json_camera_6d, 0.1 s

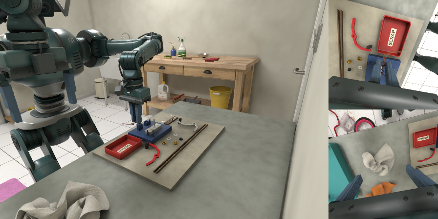R -257 -7 438, 3 93 37, 56 -32 77, 110. L -101 35 730, 3 93 37, -82 -19 55, 12. Base. Camera 413, -3 -93 -37
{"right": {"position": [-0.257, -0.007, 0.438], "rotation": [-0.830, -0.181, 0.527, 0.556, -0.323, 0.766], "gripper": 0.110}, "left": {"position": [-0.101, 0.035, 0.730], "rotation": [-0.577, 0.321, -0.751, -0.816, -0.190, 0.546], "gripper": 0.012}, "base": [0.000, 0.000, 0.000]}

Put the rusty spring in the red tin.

{"right": {"position": [-0.257, -0.007, 0.438], "rotation": [-0.830, -0.181, 0.527, 0.556, -0.324, 0.765], "gripper": 0.110}, "left": {"position": [-0.130, 0.071, 0.710], "rotation": [-0.577, 0.316, -0.753, -0.816, -0.185, 0.547], "gripper": 0.007}, "base": [0.000, 0.000, 0.000]}
